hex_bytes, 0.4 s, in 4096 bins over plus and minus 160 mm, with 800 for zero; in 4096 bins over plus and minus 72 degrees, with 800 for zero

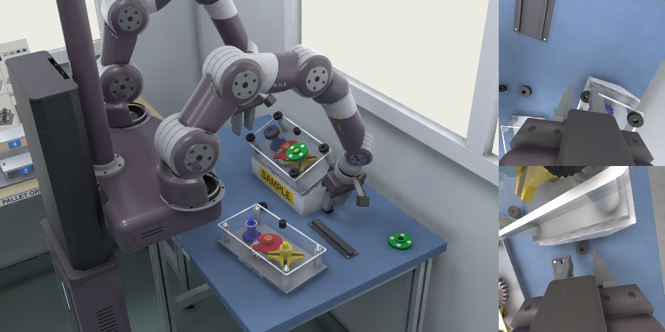R 173 951 1306, -21 91 35, 86 0 51, 38. L -57 835 1510, -9 99 13, 79 -1 61, 31. Base. Camera 998, -2 54 84, 100 4 0

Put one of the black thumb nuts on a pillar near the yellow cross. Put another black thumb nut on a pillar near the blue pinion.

80080080080080080097CA22AA39067F77DF810AB5800800800
